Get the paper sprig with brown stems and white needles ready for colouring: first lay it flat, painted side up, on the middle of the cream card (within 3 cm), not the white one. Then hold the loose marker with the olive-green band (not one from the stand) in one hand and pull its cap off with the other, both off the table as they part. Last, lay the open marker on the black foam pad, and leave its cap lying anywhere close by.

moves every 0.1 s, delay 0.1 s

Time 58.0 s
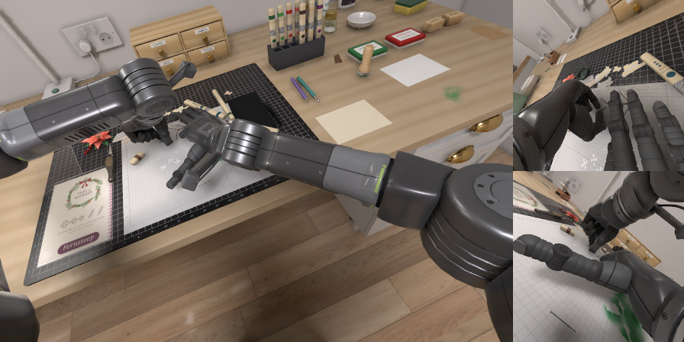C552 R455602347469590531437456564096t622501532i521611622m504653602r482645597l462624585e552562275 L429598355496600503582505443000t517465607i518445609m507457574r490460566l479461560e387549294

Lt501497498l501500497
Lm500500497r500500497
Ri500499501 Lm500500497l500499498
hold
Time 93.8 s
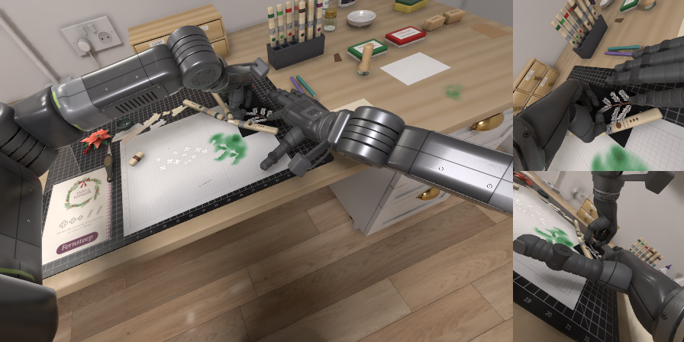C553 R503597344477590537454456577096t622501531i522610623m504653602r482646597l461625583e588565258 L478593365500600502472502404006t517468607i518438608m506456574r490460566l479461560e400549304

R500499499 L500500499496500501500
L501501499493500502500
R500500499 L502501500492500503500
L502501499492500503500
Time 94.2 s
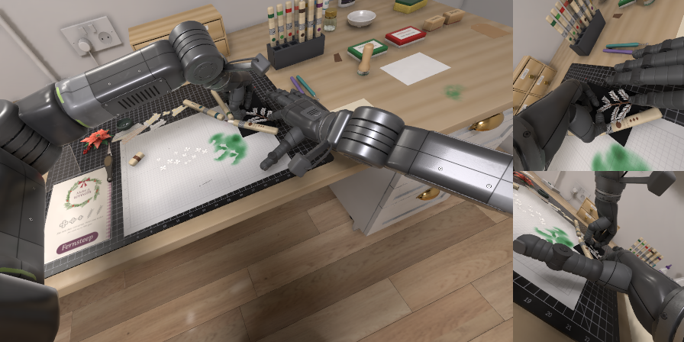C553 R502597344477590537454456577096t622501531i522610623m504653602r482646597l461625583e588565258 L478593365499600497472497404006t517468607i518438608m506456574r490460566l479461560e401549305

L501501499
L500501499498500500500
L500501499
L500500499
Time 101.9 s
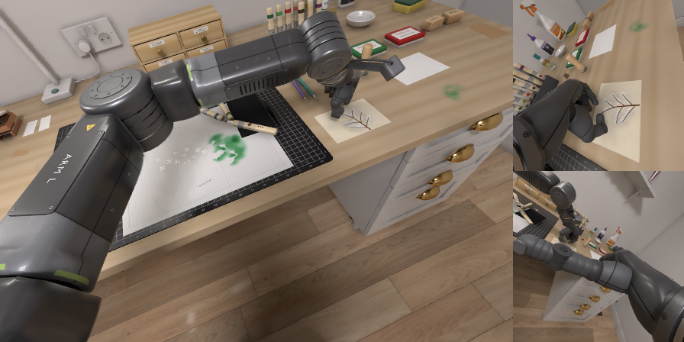C552 R581564292495590544491456589096t622501531i522610622m504653602r482646597l461625583e630548185 L539594363502600501445502417010t517470606i518435608m506457574r490460566l479461560e448550320

L492468500
L488468501
L485473502
L488484502
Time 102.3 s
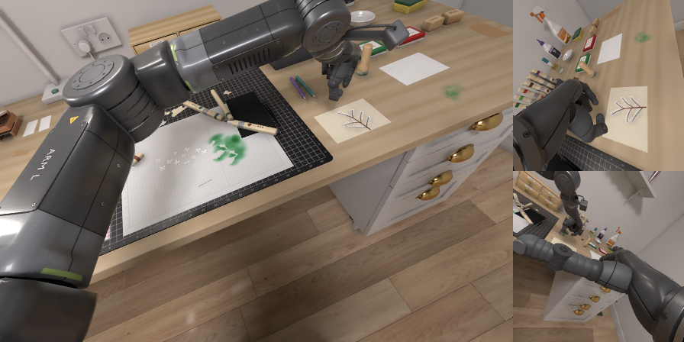C552 R581564292495590544491456589096t622501531i522610622m504653602r482646597l461625583e630548185 L536582364502600502445502417010t517470606i518435608m506457574r490460566l479461560e446545320

hold
hold
hold
hold
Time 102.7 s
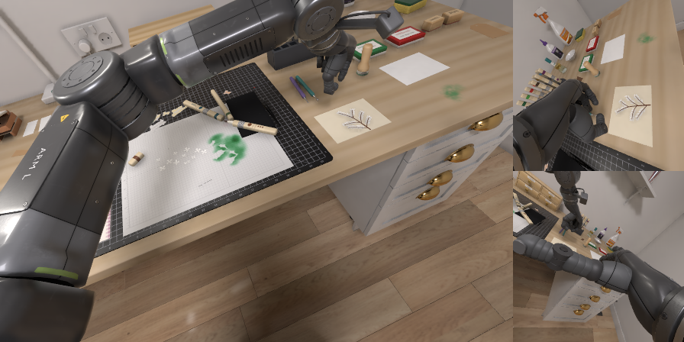C552 R581564292495590544491456589096t622501531i522610622m504653602r482646597l461625583e630548185 L534579364502600501445502417010t517470606i518435608m506457574r490460566l479461560e444543320

Lt500503503i500497505m500500503
Lt501512512i499486514m499498518
Lt500524518i501470517m498478541
Lt501532514i503468511m499453546
Lt500530505i505478503m501441531
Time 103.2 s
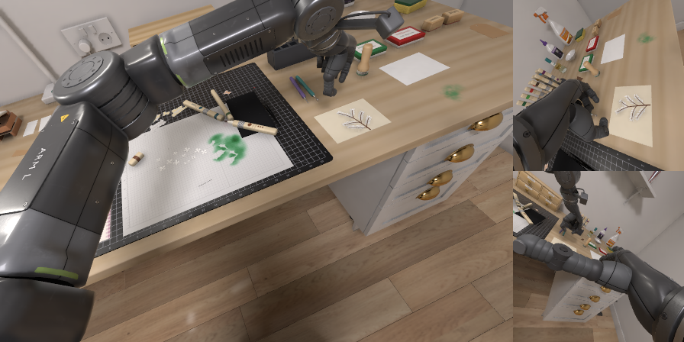C552 R581564292495590544491456589096t622501531i522610622m504653602r482646597l461625583e630548185 L534579364502600501445502417031t518482619i517419622m505454595r490460566l479461560e444543320

Lt497518498i506490499m502462510
Li504495499m501479500
Li502497499
hold
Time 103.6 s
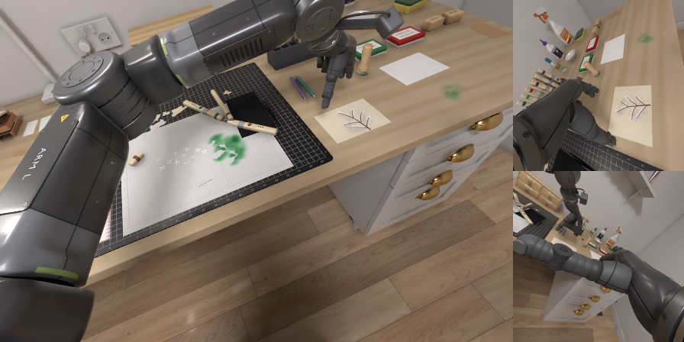C552 R581564292495590544491456589096t622501531i522610622m504653602r482646597l461625583e630548185 L534579364502600501445502417096t516511623i523396625m506398626r490460566l479461560e444543320

Lt500497501i500501500m500501499
L489497502500502500500t500487502i500507501m500507500e492497500
L475495507501505501500t500483501i500512500m500512500e479497499
L461493512501508501500t500486500m500513500e469500498
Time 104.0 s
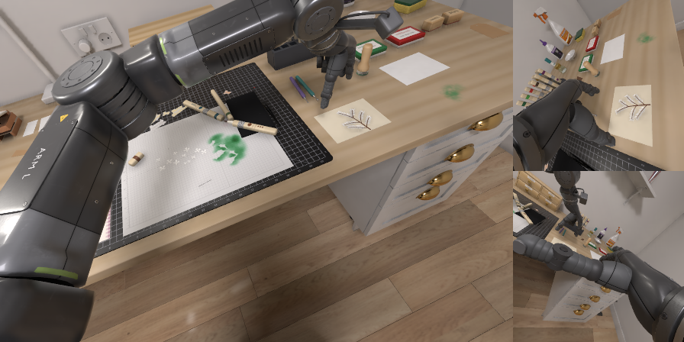C552 R581564292495590544491456589096t622501531i522610622m504653602r482646597l461625583e630548185 L533579364501600501444502417094t515508624i523400626m506397625r490460566l479461560e443543320

L453493515501510502500t500489500m500512500e463503495
L450493516502511502500t500488500i500505499m500512500e464503494
L449492516502511502500t500485500i500511500m500512500e465503492
L448494516502511502500t500488500i500513500m500512500e466504491
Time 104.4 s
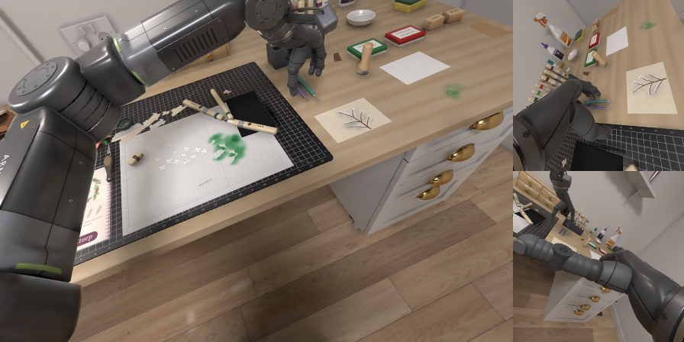C552 R580564292495590544490456589096t622501531i522610622m504653602r482646597l461625583e630548185 L515576370499600504434502425064t515490624i523410625m506413625r490460566l479461560e428543318

L448495517501511502500t500497500i500512500m500512500e470504491
Re500498501 L448499517501511502500t500499500i500510500m500505500e473506491
L449500516502511502500t500498500i500505500m500504500e476506490
L449502515502510502500i500504500e479505491
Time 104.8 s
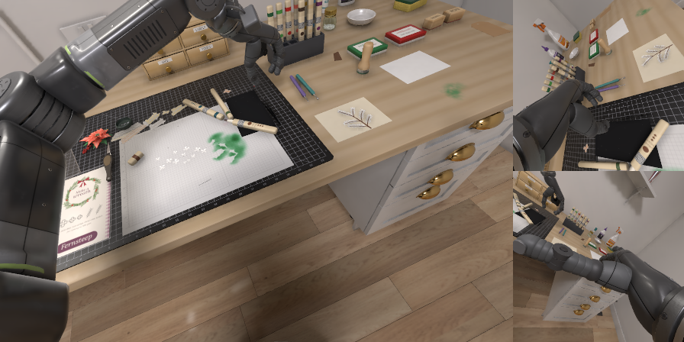C552 R580564292495590544491456589096t622501531i522610622m504653602r482646597l461625583e630547185 L494575377497600506423502437040t515481624i523425625m506427625r490460566l479461560e415544314

L452502514502510502500t500495499m500504499
L457504514501509502500t500501500i501500500m501500500
L464502512502508502500t500494499i500503499m500503499
L469501509502507502500t500501500i501500500m500499500
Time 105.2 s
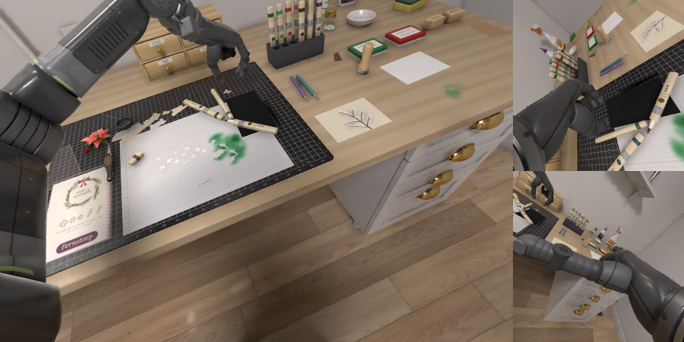C552 R581564292495590544491456589096t622501531i522610622m504653602r482646597l461625583e630547185 L474576384496600509414501448033t515477624i523429625m506429625r490460566l479461560e407547310

L474501507501506502500i500500501
L483500505500504501500i500499501m500499501
L492500502
L499499499
